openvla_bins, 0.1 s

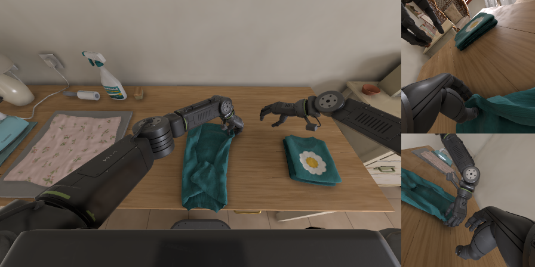R 281 -50 601, -17 48 86, -82 -55 14, 40, tips 13 13 104, 18 66 105, 3 66 105, -10 66 102, -23 68 92. L 158 -3 710, -9 59 80, -99 4 -14, 22, tips 13 -22 104, 18 -56 106, 3 -57 105, -11 -57 102, -23 -59 92. Base. Head 0 54. Camera 1403, 0 -58 -81

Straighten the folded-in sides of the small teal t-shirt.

128 128 128 128 128 128 125 128 128 128 128 128 128 128 128 128 128 128 128 128 128 128 129 126 124 128 128 128 106 128 131 128 128 125 128 128 125 128 128 125 128 128 125 128 128 128 128 128 128
